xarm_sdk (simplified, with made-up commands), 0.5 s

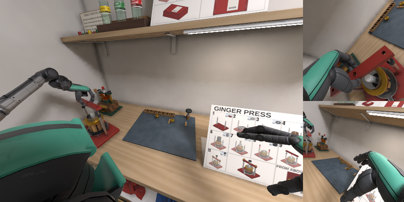R 375 2 271, -4 64 -77, 49 68 54, 96, tips 15 -12 123, 21 106 124, 4 106 125, -13 107 122, -28 104 102. L 181 726 244, 0 11 -99, -98 -21 -2, 24, tips 17 -27 124, 25 -66 125, 7 -66 125, -10 -43 56, -22 -42 51. Base. Head 46 26. Camera 98 67 527, 59 64 -48, 71 -70 -5
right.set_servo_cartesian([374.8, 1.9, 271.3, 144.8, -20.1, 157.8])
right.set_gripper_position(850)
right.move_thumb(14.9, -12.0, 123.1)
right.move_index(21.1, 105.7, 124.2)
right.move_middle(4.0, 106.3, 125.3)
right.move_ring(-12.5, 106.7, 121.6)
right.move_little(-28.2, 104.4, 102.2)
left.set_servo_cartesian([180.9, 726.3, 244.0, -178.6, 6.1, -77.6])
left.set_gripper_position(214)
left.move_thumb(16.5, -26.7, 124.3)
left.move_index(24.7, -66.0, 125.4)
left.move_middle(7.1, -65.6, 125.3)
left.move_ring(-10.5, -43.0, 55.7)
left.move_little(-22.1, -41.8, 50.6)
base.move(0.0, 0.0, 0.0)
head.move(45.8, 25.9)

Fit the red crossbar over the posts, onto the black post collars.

right.set_servo_cartesian([374.6, 0.8, 271.4, 144.8, -20.2, 157.8])
left.set_servo_cartesian([179.8, 726.5, 237.0, -178.3, 8.0, -77.8])
left.set_gripper_position(85)
left.move_thumb(19.0, -55.7, 113.2)
left.move_index(22.6, -52.9, 121.3)
left.move_middle(5.8, -50.8, 118.7)
left.move_ring(-10.2, -42.4, 55.8)
left.move_little(-21.6, -41.7, 50.5)
head.move(45.6, 25.8)
